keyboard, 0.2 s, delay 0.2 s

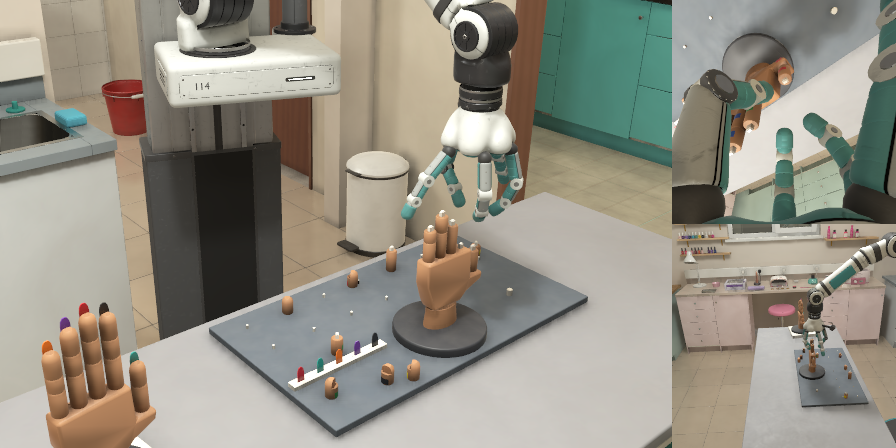R 207 475 1078, 3 100 0, 62 -2 -78, 40, tips 0 -29 146, 102 -33 138, 16 22 146, -15 22 146, -102 -33 137. Base. Camera 685, 0 43 90, 100 -1 0

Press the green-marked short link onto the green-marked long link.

> a32 r4 s16 e18 z5 index 1 0 0 little -2 -1 -1
